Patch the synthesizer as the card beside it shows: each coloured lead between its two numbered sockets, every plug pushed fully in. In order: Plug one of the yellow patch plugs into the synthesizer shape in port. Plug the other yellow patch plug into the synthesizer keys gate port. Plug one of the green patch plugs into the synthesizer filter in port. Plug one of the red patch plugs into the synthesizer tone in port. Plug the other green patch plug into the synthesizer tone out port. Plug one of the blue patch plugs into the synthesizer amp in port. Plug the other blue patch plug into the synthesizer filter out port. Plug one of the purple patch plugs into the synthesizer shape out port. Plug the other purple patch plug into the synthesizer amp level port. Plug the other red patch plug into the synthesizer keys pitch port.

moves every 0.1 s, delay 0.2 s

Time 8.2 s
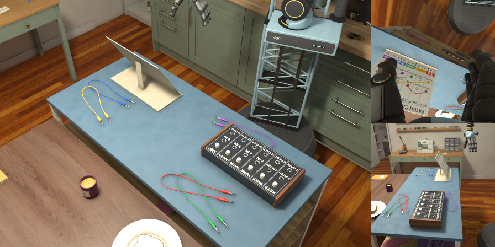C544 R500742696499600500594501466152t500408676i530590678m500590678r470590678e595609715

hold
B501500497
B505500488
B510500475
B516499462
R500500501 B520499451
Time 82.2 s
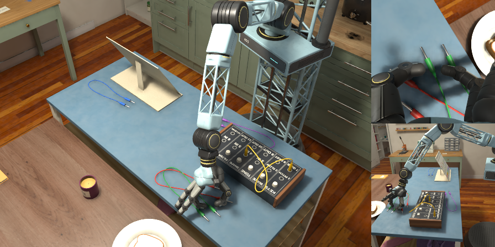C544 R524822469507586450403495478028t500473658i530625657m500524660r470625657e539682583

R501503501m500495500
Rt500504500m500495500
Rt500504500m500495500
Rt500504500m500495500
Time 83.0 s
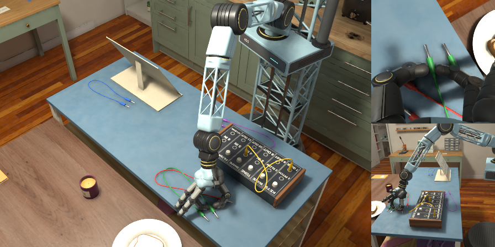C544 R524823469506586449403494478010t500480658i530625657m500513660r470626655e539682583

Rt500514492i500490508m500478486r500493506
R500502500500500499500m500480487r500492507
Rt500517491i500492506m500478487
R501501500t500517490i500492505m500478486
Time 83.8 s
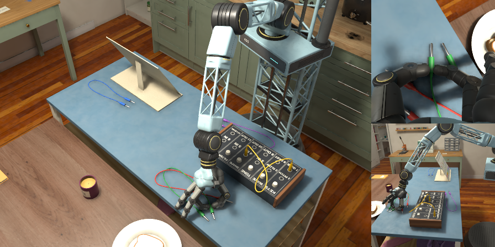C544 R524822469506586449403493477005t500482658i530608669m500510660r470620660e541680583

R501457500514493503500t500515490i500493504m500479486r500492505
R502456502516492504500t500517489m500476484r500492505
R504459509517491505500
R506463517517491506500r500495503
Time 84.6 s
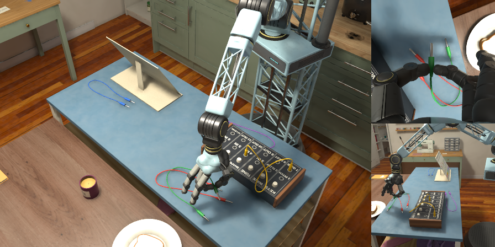C544 R528792478502599487411496455005t500482658i530597676m500510660r470603671e566665579

R515482534517491509500r500495503
R515484535516491509500r500493503
R515485536516491509500
R515486537516491510500
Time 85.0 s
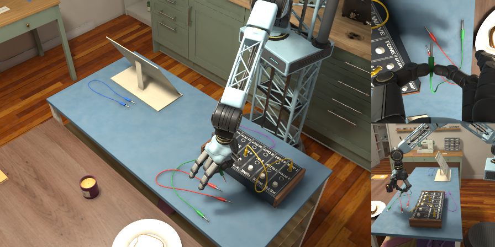C544 R533785491492599506417496445005t500482658i530595676m500510660r470599674e578658579

R516488536515490511500
R516490537515490511500
R516490538515491511500
R516491538514491512500
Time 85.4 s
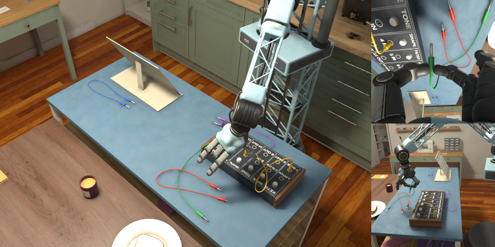C544 R538780506476594523425497434005t500482658i530595677m500510660r470595676e591652581

R516493538513491512500
R516495538513491512500
R516499539513491513500
R516504537513490514500
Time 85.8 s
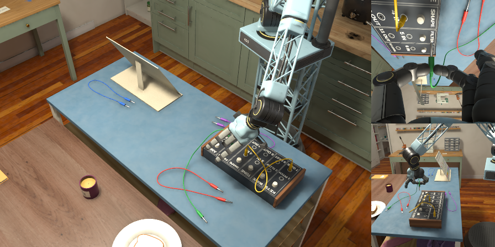C544 R544776521458584534435498424005t500482658i530595677m500510660r470595676e605647584

R514515531512490514500
R510527523511491513500
R505534513508493511500
R502533505505495508500t500515490i500499500m500479487r500499501
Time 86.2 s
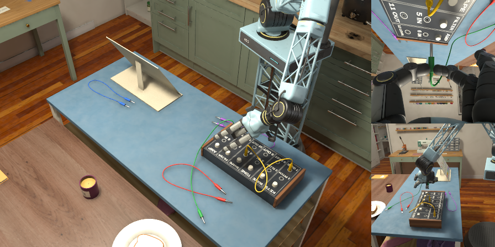C544 R549780535439568540446500416005t500482658i530595677m500510660r470595676e620651582

R501525501503497504500t500513492i500498501m500483490r500498502
R500517501t500510494i500498501m500487493
R500508501t500508495i500499500m500489494
hold
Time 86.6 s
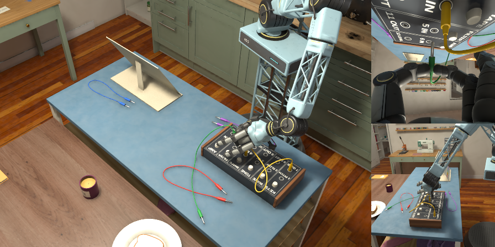C544 R550792537430559540451501413005t500482658i530594677m500510661r470594677e626661576

Ri500501499r500501499
hold
Ri500508496r500508496
Ri500515492r500515492
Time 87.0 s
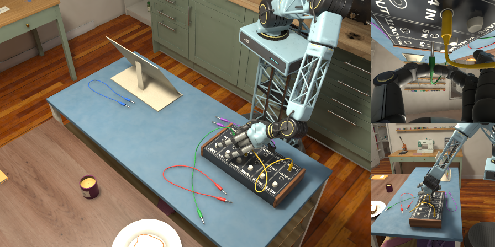C544 R550793537430559540451501413005t500482658i530593677m500511661r470593677e626661576

Ri500515492r500515492
Ri500515491r500515491
Ri500514490r500514490
Ri500513490r500514489
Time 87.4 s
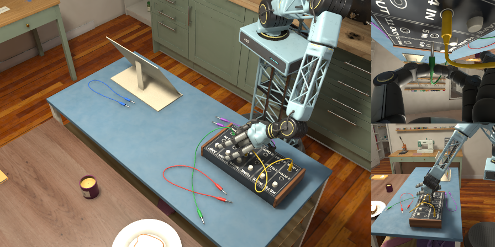C544 R550793537430559540451501413005t500482658i530608669m500511661r470608669e626661576

Ri500510493r500512491
hold
hold
hold
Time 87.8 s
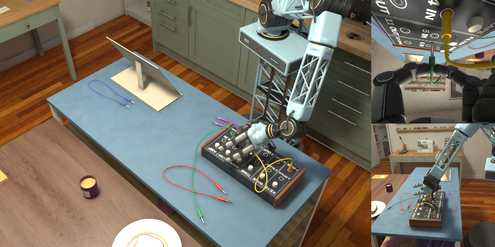C544 R550793537430559540451501413005t500482658i530624657m500511661r470626656e626661576

R499501500501500503500
R498503500502500505500
R498506500503500507500
R498506501503500508500
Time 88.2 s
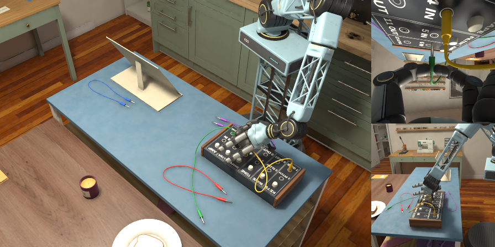C544 R550793537428557541451500413005t500482658i530624658m500511661r470625656e627664575

R499506501503500508500
R500505500503500508500
R499504500
R499504501
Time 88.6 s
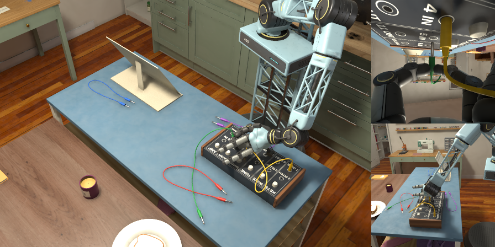C544 R549796537423547543451498413005t500482658i530624658m500511661r470625656e632672572

R500503500
R500504501
R500504500
R500504501
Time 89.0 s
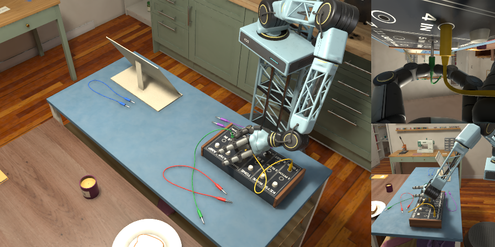C544 R549797537422545543451498413005t500482658i530624658m500511661r470625657e633674571

hold
hold
hold
R500500500
